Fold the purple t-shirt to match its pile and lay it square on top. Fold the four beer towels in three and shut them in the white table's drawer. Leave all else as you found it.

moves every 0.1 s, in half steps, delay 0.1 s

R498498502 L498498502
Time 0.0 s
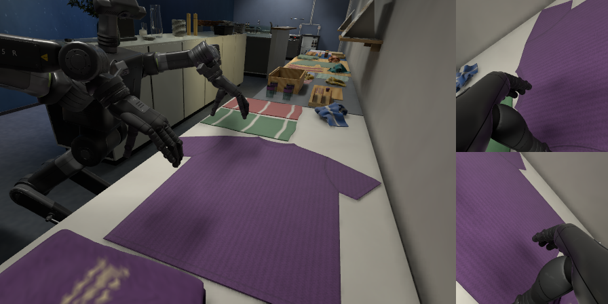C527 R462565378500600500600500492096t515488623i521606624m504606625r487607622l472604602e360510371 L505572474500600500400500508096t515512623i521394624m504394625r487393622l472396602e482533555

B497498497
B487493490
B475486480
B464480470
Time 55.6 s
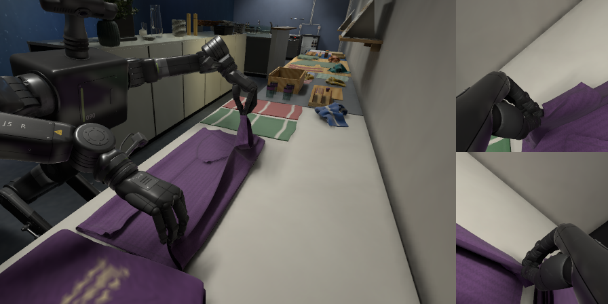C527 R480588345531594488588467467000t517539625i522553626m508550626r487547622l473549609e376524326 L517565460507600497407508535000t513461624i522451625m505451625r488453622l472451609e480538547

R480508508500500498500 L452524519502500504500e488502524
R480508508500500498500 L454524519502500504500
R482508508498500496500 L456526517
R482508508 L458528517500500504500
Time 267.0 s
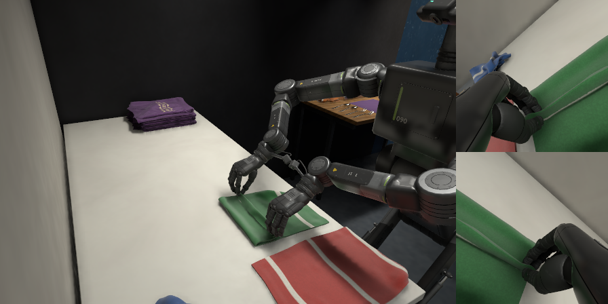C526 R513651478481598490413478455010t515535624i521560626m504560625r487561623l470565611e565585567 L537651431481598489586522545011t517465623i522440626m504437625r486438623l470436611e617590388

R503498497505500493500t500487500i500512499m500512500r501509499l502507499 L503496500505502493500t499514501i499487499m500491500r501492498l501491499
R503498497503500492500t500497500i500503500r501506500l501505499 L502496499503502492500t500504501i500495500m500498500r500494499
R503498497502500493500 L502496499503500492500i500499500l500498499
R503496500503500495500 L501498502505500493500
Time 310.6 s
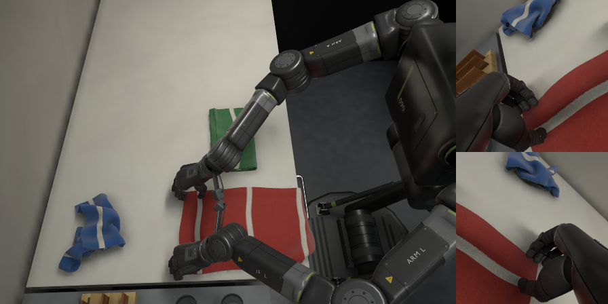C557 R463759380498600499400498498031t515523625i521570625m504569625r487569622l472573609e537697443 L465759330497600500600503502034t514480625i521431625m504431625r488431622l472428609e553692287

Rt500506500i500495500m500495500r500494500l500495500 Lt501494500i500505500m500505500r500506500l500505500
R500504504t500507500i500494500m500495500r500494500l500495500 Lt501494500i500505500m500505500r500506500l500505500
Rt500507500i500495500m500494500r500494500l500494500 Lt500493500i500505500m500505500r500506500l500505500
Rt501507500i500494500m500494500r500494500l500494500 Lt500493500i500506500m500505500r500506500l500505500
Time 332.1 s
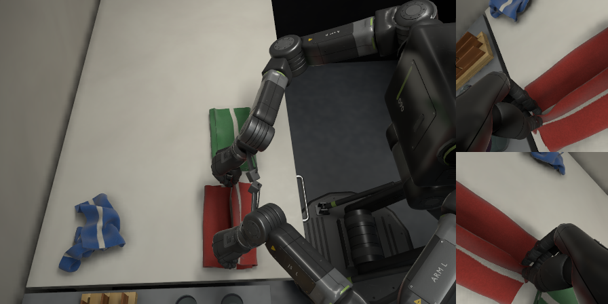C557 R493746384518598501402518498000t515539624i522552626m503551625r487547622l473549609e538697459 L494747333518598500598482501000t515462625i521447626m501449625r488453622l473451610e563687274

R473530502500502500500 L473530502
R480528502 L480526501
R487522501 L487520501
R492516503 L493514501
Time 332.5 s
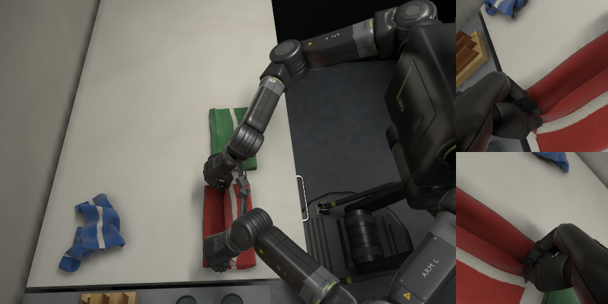C557 R487753384518598501402518499000t515539624i522552626m503551625r487547622l473549609e538699455 L488753333518598500598482501000t515462625i521447626m501449625r488453622l473451610e560690278

L497508501
R501500503
hold
hold
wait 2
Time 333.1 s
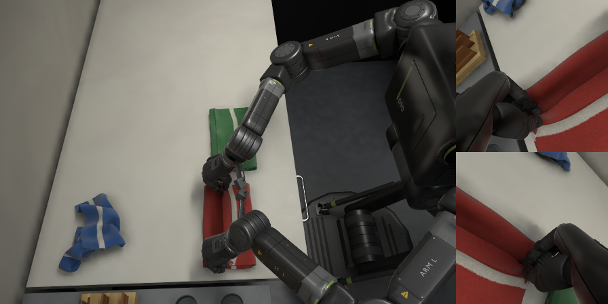C557 R486755384518598501402518499000t515539624i522552626m503551625r487547622l473549609e539700455 L488755333518598500598482501000t515462625i521447626m501449625r488453622l473451610e560691279

L502496501
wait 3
R504498502498500504500t504531485i497484492m501494496r500502500l499502500 L503496503500500504500t504466483i499520491m503508496r499497500l499498500
R504496502499498508500t501512494i498499498m501505499r500508500l497511501 L503496503501500509500t502486493i500504497m502497499r499490501l498489501
R506498502499498513500t499488500i498515500m501514500r498523501l498519501 L506498502501498513500t500510499i501487500m501485500r499478501l498476501
R504498502499500517500t498479501i496520500m501518501r499524500l500523500 L506498502500500515500t500519500i501484499m501479500r500477501l500479500
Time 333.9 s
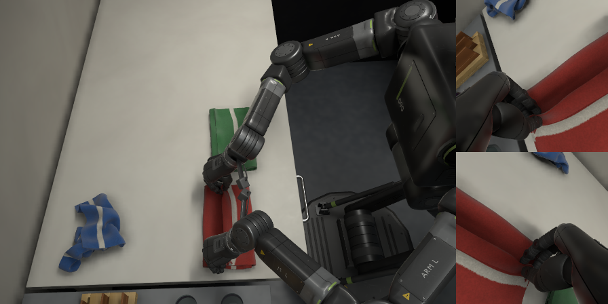C557 R486754384514599500401514498000t516540623i525555626m504554625r487552622l471555610e539700456 L487754333514599500599486501001t515462624i520446626m503446625r487447622l471444610e561691278

R506498500501500520500t500476501i497519499m500516500r501516500 L506498502499500517500t500522500i500479499m502482499r501486499
R506498500501500520500t500486500i499511499m500512500r502508499l502508499 L506496502501500520500t500513500i500487499m501489500r501491499l502493499
R506498502499500517500t500496500i499503500m500506500l501504499 L505496504501500520500t500504500i500494500m501497500e516504487
R504496502499500517500t500501500m500502500 L505496504501500520500t500499500
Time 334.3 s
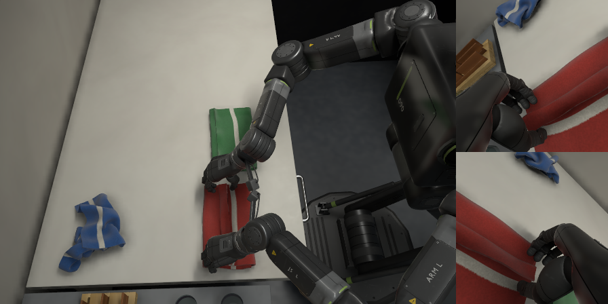C557 R487754383501600500400501498041t515518624i521575625m504574625r487574622l472575609e540702458 L488754333501600500600499502041t515482624i521425625m504425625r488427622l472425610e564693276

R506498502499500519500e502504510 L506498502499500519500l500499499
R506498502499500519500 L506500502499500517500t500499500i500501500
R504498502498500514500 L505498504500500515500
R504498502500500511500 L503496503502500512500
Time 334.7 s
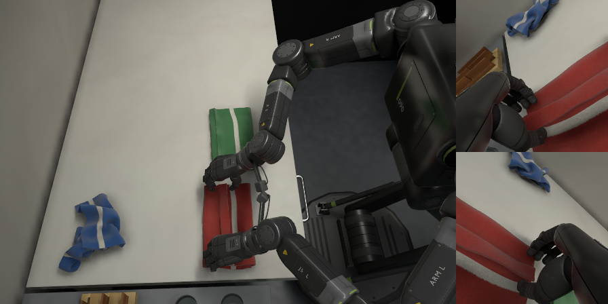C557 R487754384488599500401488498040t515519624i521574625m504574625r488575621l472577609e541703460 L488754334488599500599512502040t515481624i521426625m504426625r488425622l473424609e568695274

hold
hold
L502498501
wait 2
R497498501 L497498501499500502500
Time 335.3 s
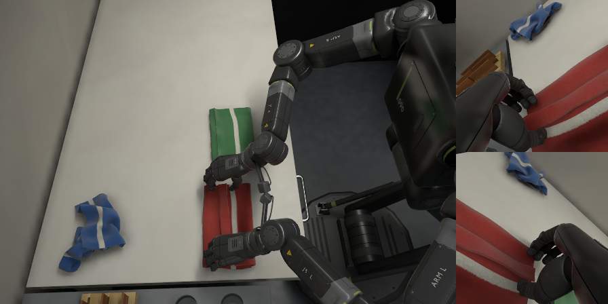C557 R487754384485599500401485499040t515519624i521574625m504574625r488575621l472577609e542704461 L488754334485599501599515502040t515481624i521426625m504426625r488425622l472424609e569695273

R493498501499500502500 L493498501
R487498501 L487498501499500502500
R480498502498500504500 L480498501497500503500
R473496502 L473498502
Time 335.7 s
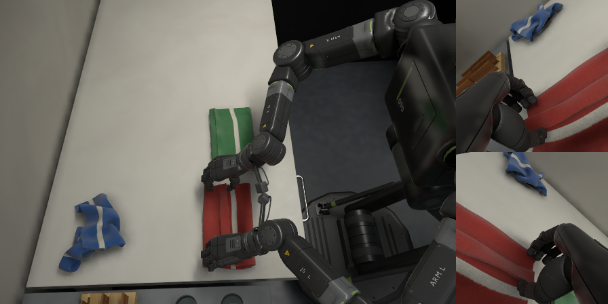C557 R484754383484599500401484499040t515519624i521574625m504574625r488575621l472577609e542704460 L486754333484599500599516502040t515481624i521426625m504426625r488425622l472424609e569696274

R471496501 L471496503
R470494500 L469494502
R468494500 L468492500e481492514
R467492501 L469490502e479490513
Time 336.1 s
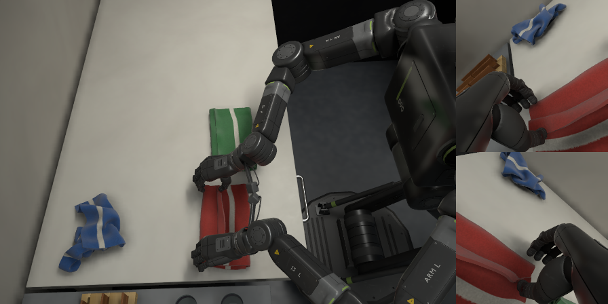C557 R478754383483599499401483499040t515519624i521574625m504574625r488575621l472577609e541703458 L479754333483599499599517501040t515481624i521426625m504426625r488425622l472424609e565696276

R469490502500500500500 L469488502500500500500
R471486503502500496500 L471488503502500496500
R470482500500500496500 L469484502500500496500
R471480501500500496500 L471480501500500496500
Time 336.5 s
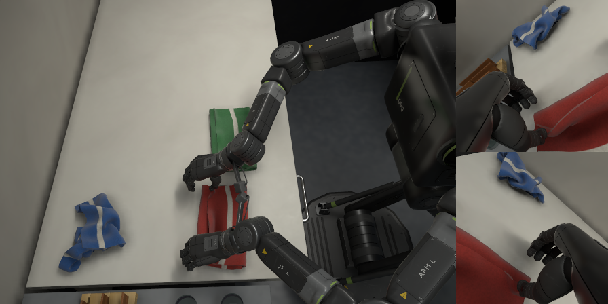C557 R471752383485599500401485498040t515519624i521574625m504574625r488575621l472577609e539701456 L472752333485599500599515501040t515481624i521426625m504426625r488425622l472424609e561694279

R475478503500500494500e488476488 L475478503500500494500
R480474502500500494500e488474488 L478472502500500494500
R481472503500500494500 L481472503499500493500
R485474505498500495500 L485472505
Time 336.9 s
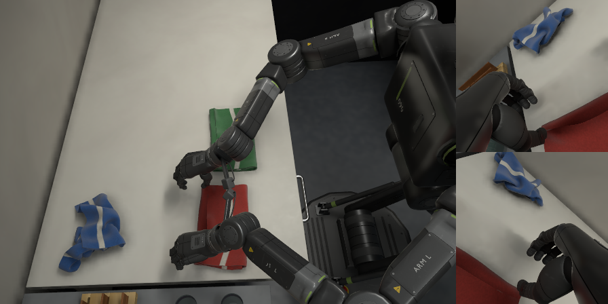C557 R466748383489599500401489498040t515519624i521574625m504574625r488575621l472577609e537696453 L467748333489599500599511501040t515481624i521426625m504426625r488425622l472424609e557692282

R488474504500500496500 L488474504500500496500
R492480503500500496500 L492478503
R497484501 L497484503499500497500
R499490502 L499490502
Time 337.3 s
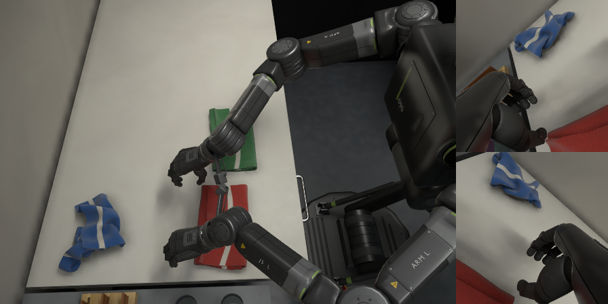C557 R463744384493600500400493499040t515519624i521574625m504574625r488575621l472577609e535693451 L464744334492600499600508501040t515481624i521426625m504426625r488425622l472424609e554689284

hold
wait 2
R503498503 L504498502
R505498504 L506498502 B501500501
R508498506 L507498505 B503499502
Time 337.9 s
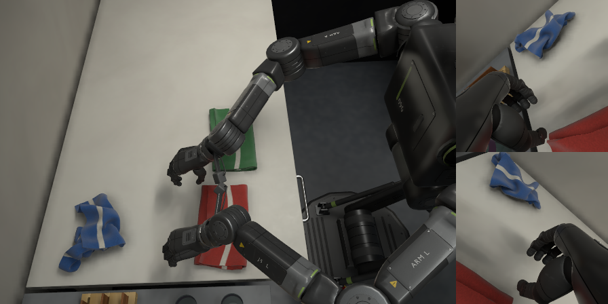C557 R463743384493600500400493498040t515519624i521574625m504574625r488575621l472577609e535693451 L464743334493600499600507501040t515481624i521426625m504426625r488425622l472424609e554688284

R510498506500502500500 L508498506 B505499503
R511498509 L510498508500502500500 B506498504
R516498509500502500500 L512498507 B507498505
R520498510500502500500 L515496511500502500500 B509498506
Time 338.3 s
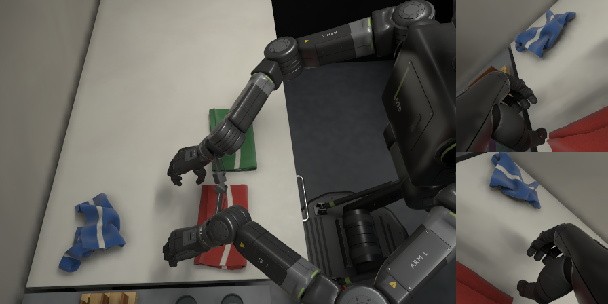C557 R463743384493600500400493498040t515519624i521574625m504574625r488575621l472577609e533693453 L464743333493600499600507502040t515481624i521426625m504426625r488425622l472424609e553689284

R524498510500502500500 L519496512500502500500 B510497506
R524498510500502500500 L520498510500504500500 B511497507
R527498513500504500500 L521498513 B512497508
R529498514500504500500 L523498512500504500500 B513497508
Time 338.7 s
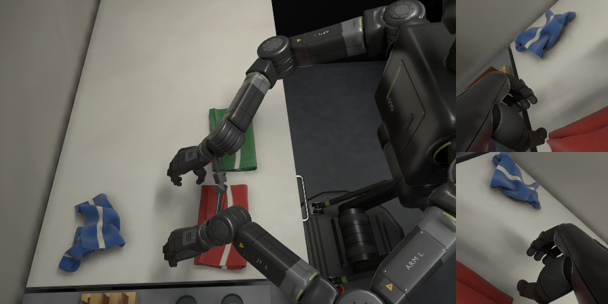C557 R463743383493600500400493498040t515519624i521574625m504574625r488575621l472577609e528695455 L464743334493600499600507502040t515481624i521426625m504426625r488425622l472424609e552689283

R530498512500504500500e503500519 L523498514 B514496509
R531498515500504500500 L524498514500504500500 B514496510
R533498516501504498500 L526498515500504500500 B515496510
R534498516501504498500 L528498516500504500500e506494492 B515496510
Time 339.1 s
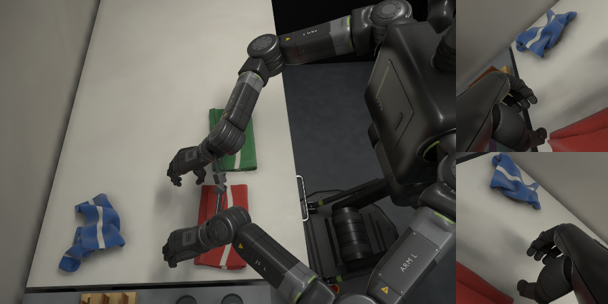C557 R463743383492600500400492498040t515519624i521574625m504574625r488575621l472577609e521695458 L464743333493600499600507502040t515481624i521426625m504426625r488425622l472424609e551689281

R533498516500504500500 L526496515500504500500 B515496510
R535498515500504500500 L526496515500506500500 B516496510
R534498516500504500500 L528498516 B516496510
R533498516500504500500 L526498515501504498500 B516496510
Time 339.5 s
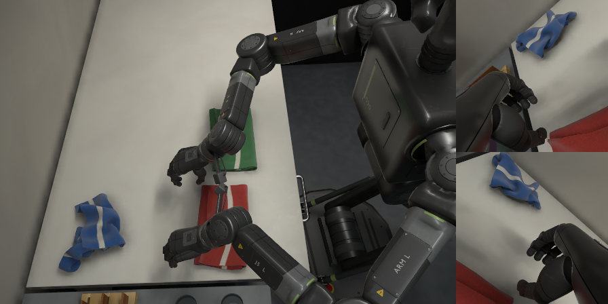C557 R463743383493600500400493498040t515519624i521574625m504574625r488575621l472577609e514697461 L464743333492600499600508502040t515481624i521426625m504426625r488425622l472424609e549689278

R533498516500504500500 L526498515500504500500 B515496510
R533498514500504500500 L524498514500504500500 B515496510
R531498513500504500500 L524498514500504500500 B514496510
R529498514501504498500e502500512 L523496514500504500500 B513496509
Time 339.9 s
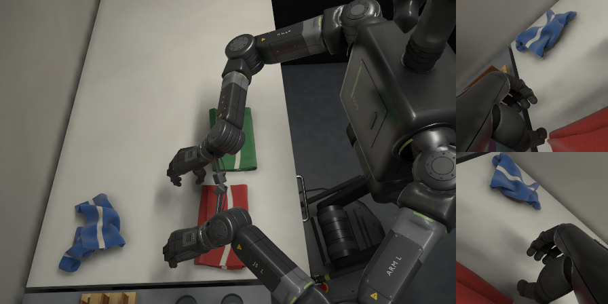C557 R463743383492600500400492498040t515519624i521574625m504574625r488575621l472577609e506699463 L464743333493600499600507502040t515481624i521426625m504426625r488425622l472424609e547689277

R527498513501504498500e502498510 L523498514500504500500 B512496508
R525498513500504500500e502500510 L521498513 B512497507
R524498510 L520498510500502500500 B511498507
R520500508500502500500 L516498509 B509498506
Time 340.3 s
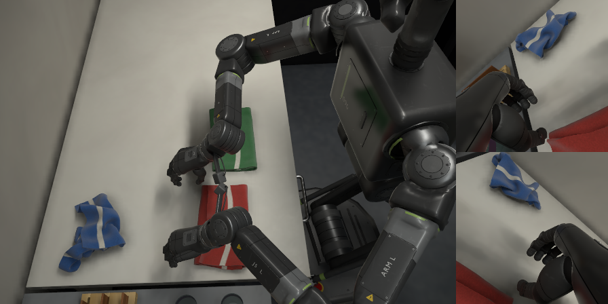C557 R463743383493600500400493498040t515519624i521574625m504574625r488575621l472577609e499699463 L464743333492600500600508502040t515481624i521426625m504426625r488425622l472424609e546690276

R518498508500502500500 L515496506500502500500 B508498505
R516498509 L512496507500504500500 B507498505
R512498507 L508498506 B505498504
R509498504500502500500 L507498505 B503499502
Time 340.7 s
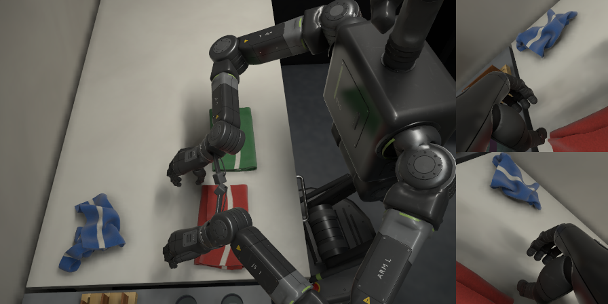C557 R463743383493600500400493498040t515519624i521574625m504574625r488575621l472577609e495700464 L464743333493600500600507502040t515481624i521426625m504426625r488425622l472424609e545690274

R507498503 L507498505 B502499501
hold
hold
L499496502
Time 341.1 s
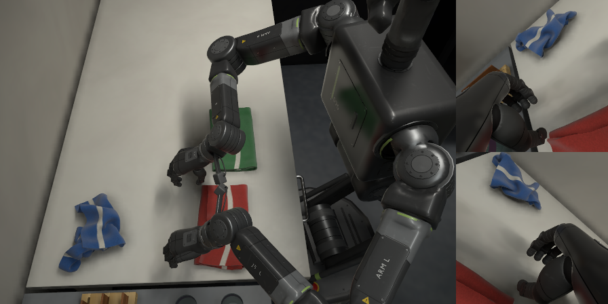C557 R463743383493600500400493498040t515519624i521574625m504574625r488575621l472577609e494700464 L465743333493600500600507502040t515481624i521426625m504426625r488425622l472424609e545690274

R494494504 L492492503499500502500
R485488509499498502500 L483486504
R474484515499496502500 L471478507500500504500
R466482519498494504500 L459472509500500506500
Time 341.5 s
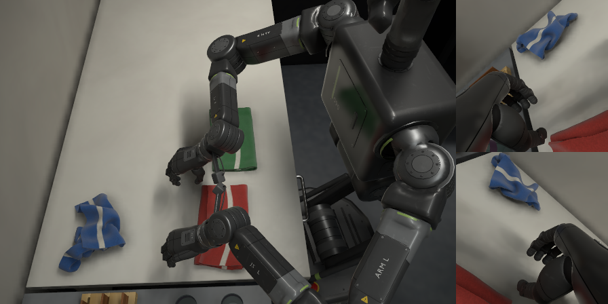C557 R461742384492600500400492498040t515519624i521574625m504574625r488575621l472577609e493699464 L463742333492600500600508502040t515481624i521426625m504426625r488425622l472424609e544690275

R453476524500492504500 L448466511501502509500
R445474527500490504500 L438464513501502509500
R440474529500490506500 L433462516501500509500
R440478529500488506500 L433466516499500508500
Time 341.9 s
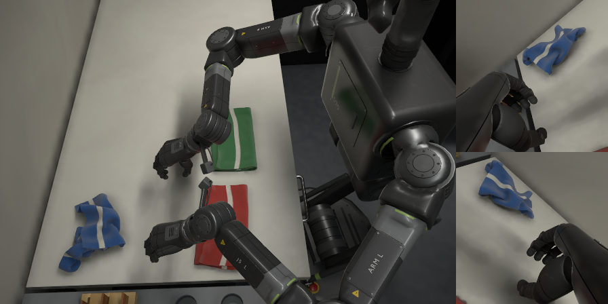C557 R452738388490599499401490492040t515519624i521574625m504574625r488575621l472577609e493696469 L452736335487599500599513501040t515481624i521426625m504426625r488425622l472424609e538689279

R438478529498488506500e499474530 L431470515500500506500e458486534
R438480529498488506500 L430476517500500506500e456486538
R438484529500486506500 L430478517500500506500e456488543
R438484529500486506500 L430480519
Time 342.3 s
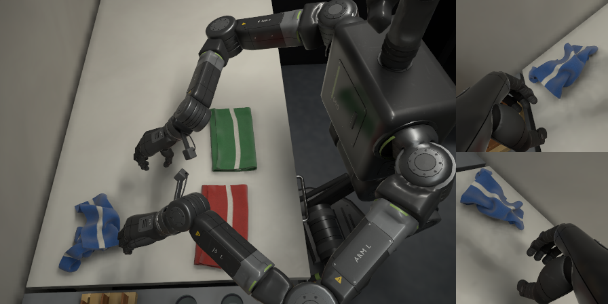C557 R438734393486599498402486484040t515519624i521574625m504574625r488575621l472577609e493691475 L437730338483598500598517501040t515481624i521426625m504426625r488425622l472424609e529686286

R437484528498484506500 L427480520500500504500
R437488528498484506500 L429484520
R442490526498484506500 L437488517500500504500
R452492521498488506500 L449490514
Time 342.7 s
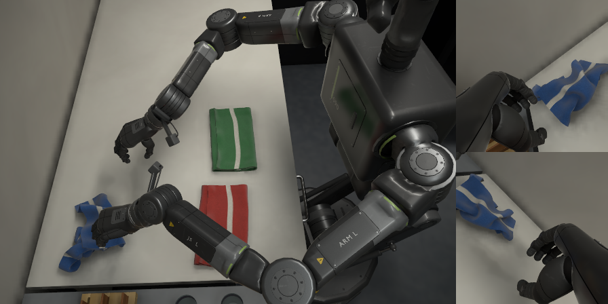C557 R425732399483598495405482473040t515519624i521574625m504574625r488575621l472577609e493688479 L421727342481598500598519501040t515481624i521426625m504426625r488425622l472424609e520684297

R463492515498490506500 L461492510
R474494511498492504500 L475494507
L488496504
R497496501
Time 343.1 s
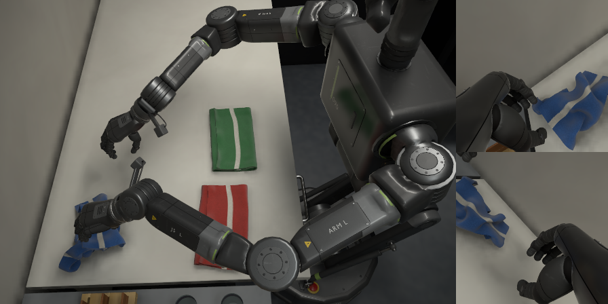C557 R416731403481598492408479466040t515519624i521574625m504574625r488575621l472577609e493687480 L412726344480598500598520501040t515481624i521426625m504426625r488425622l472424609e515683305

hold
hold
L503498499
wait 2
R503500497 L503498499
L502498496
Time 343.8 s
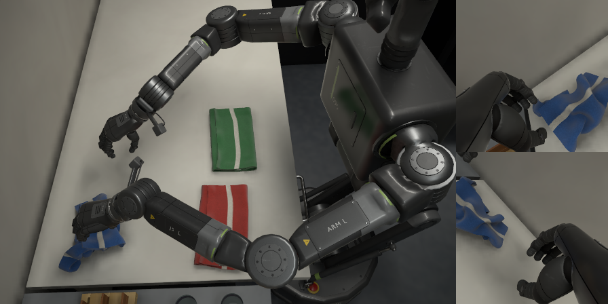C557 R415730403481598492409479465040t515519624i521574625m504574625r488575621l472577609e493686480 L411726345479598500598521501040t515481624i521426625m504426625r488425622l472424609e515683306

hold
hold
hold
L496498498499500502500
L487500499
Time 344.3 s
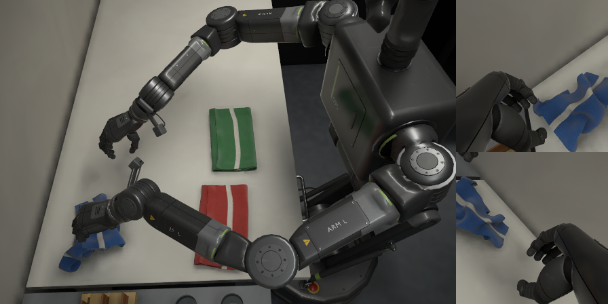C557 R415731402481598492409479465040t515519624i521574625m504574625r488575621l472577609e493687480 L411726344479598500598521501040t515481624i521426625m504426625r488425622l472424609e515683306

L479504498498500504500
R503498499 L475508498500500504500
L468514498500498504500
L465520496
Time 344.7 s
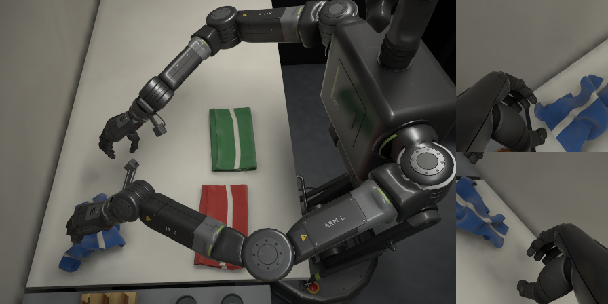C557 R415731402481598492409479465040t515519624i521574625m504574625r488575621l472577609e493687480 L406727344477597500597523501040t515481624i521426625m504426625r488425622l472424609e513683310

L467526497499500502500
L471528497
L479528498
L483526499
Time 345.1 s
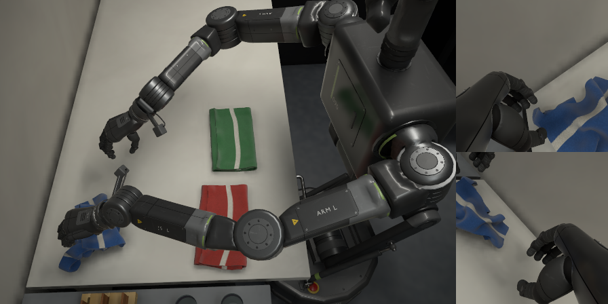C557 R415731402481598492409479465040t515519624i521574625m504574625r488575621l472577609e493687480 L399732343476597499597524501040t515481624i521426625m504426625r488425622l472424609e510684321

L489522500
L494516500
hold
R503496499
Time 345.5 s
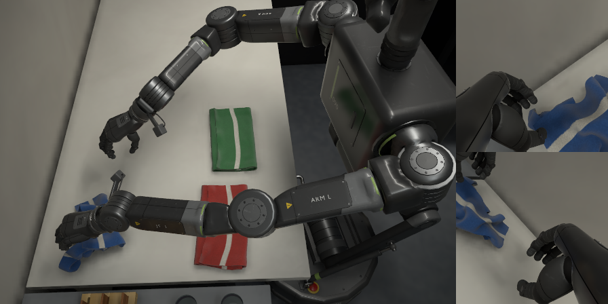C557 R415731402481598492409479465040t515519624i521574625m504574625r488575621l472577609e493687480 L396738343476597499597524501040t515481624i521426625m504426625r488425622l472424609e508684332

hold
hold
hold
L505498498
L505500498
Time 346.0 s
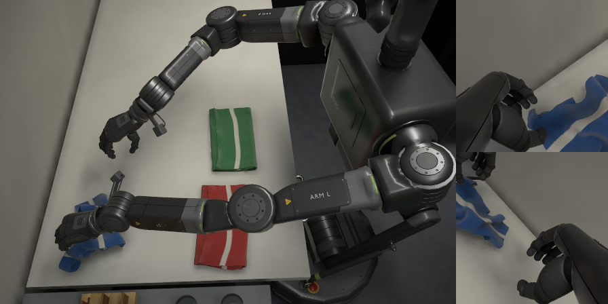C557 R415731402481598492409479465040t515519624i521574625m504574625r488575621l472577609e493687480 L395738343476597499597524501040t515481624i521426625m504426625r488425622l472424609e507683333

L507502499
L507506499
L505508498
L506510500
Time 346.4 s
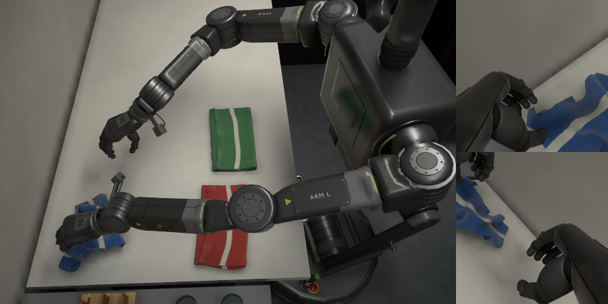C557 R415731402481598492409479465040t515519624i521574625m504574625r488575621l472577609e493687480 L395739343476597499597524501040t515481624i521426625m504426625r488425622l472424609e507684333

L506508500
L507510499502500501500
L507508499
L507508499e499500517
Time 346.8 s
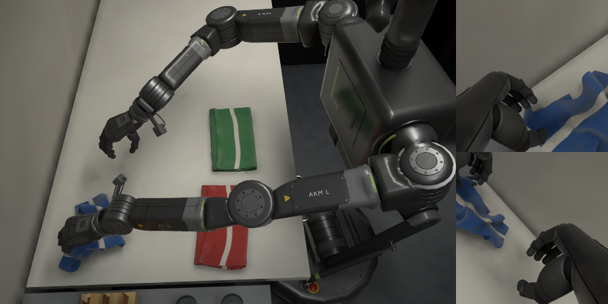C557 R415731402481598492409479465040t515519624i521574625m504574625r488575621l472577609e493687480 L396742343476597500597524501040t515481624i521426625m504426625r488425622l472424609e507684336

Le499496517
L504498500
hold
hold
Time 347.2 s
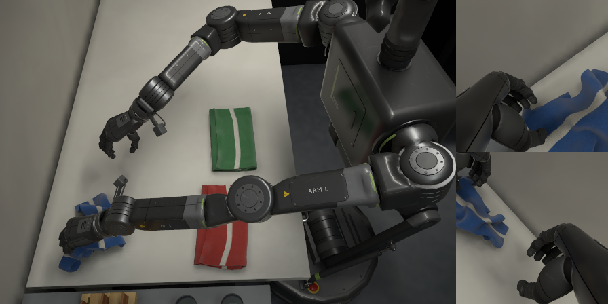C557 R415731402481598492409479465040t515519624i521574625m504574625r488575621l472577609e493687480 L396743343476597500597524501040t515481624i521426625m504426625r488425622l472424609e507684339

hold
hold
R503498499e500512494 L505498498e500504494
R503500499e506528492 L507500499e502510490
R503504499e507540488 L505502498e502514490
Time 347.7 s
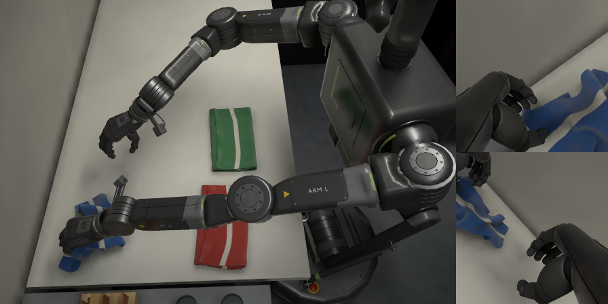C557 R415731402481598492409479465040t515519624i521574625m504574625r488575621l472577609e493687480 L396743343476597500597524501040t515481624i521426625m504426625r488425622l472424609e507684339

R503504499e507542488 L505504498e501516492
R503506499e508542486 L505506498e501518492
R503504499e508540486 L504504500e501518492
R503508499e506540485 L506506500e503520493
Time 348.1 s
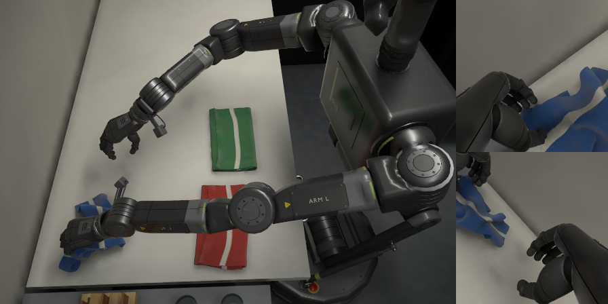C557 R415732402481598492409479465040t515519624i521574625m504574625r488575621l472577609e495696478 L396745343476597500597524502040t515481624i521426625m504426625r488425622l472424609e508687337

R503508499e507538483 L507506499e502520494
R503506497e507536483 L505504498e502518496
R503504499e506534485 L505506498e501518498
R503504499e504530484 L504504500e500516500
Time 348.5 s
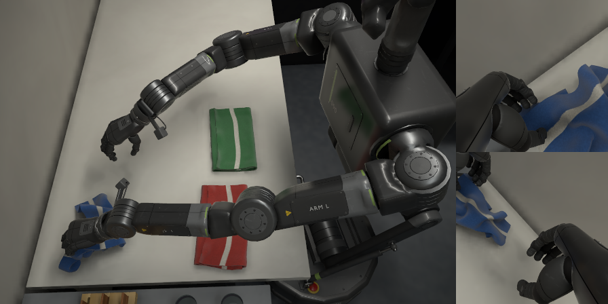C557 R415734402481598492409479465040t515519624i521574625m504574625r488575621l472577609e497704476 L396747343476597500597524501040t515481624i521426625m504426625r488425622l472424609e508692335

R503502499e505528483 L504502500e501512503
Re505524483 Le500508504
Re505520483
hold
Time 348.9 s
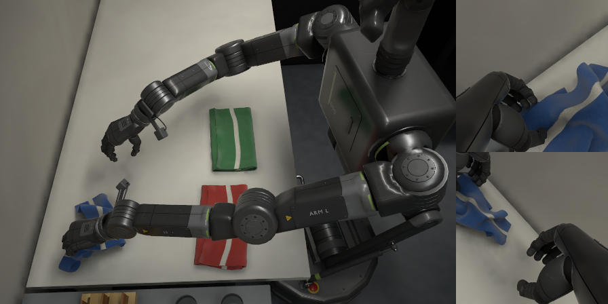C557 R415735403481598492409479465040t515519624i521574625m504574625r488575621l472577609e498710473 L396748343476597500597524501040t515481624i521426625m504426625r488425622l472424609e508695335

R501498498
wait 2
R503498499 Lt500499500i500501500m500501500r500502500l500503500
Lt500495500i500505500m500505500r500505500l500506500
Lr500505500
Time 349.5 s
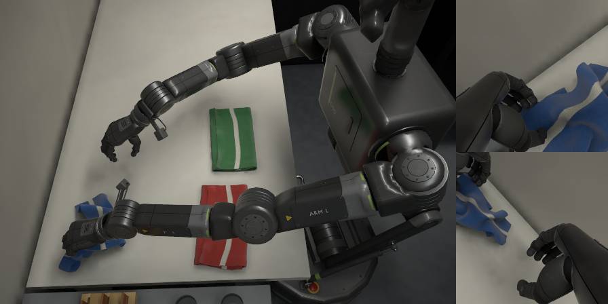C557 R415735402481598492409479465040t515519624i521574625m504574625r488575621l472577609e499711472 L396748343476597500597524501039t515480624i521426625m504426625r488425622l472424609e509695335

Lt500496500i500505500m500505500r500505500l500506500
Lt500496500i500505500m500505500r500506500l500505500
Lt500496500i500505500m500505500l500505500
Lt500496500i500505500m500505500r500506500l500505500
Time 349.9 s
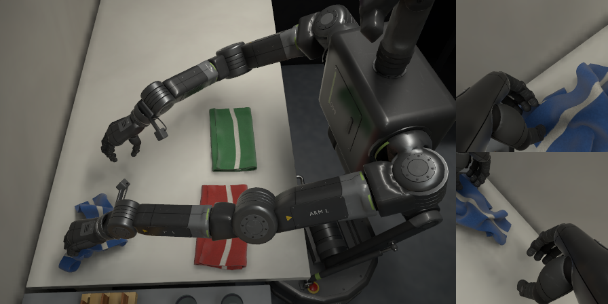C557 R415735402481598492409479465040t515519624i521574625m504574625r488575621l472577609e499711472 L396748343476597500597524501028t515475624i521432625m504432625r488432622l472432609e509695335

Lt500496500i500505500m500505500r500506500l500505500
Lt500496500i500505500m500505500r500506500l500505500
Lt500496500i500505500m500505500r500506500l500504500
Lt500496500i500505500m500505500r500506500l500504500
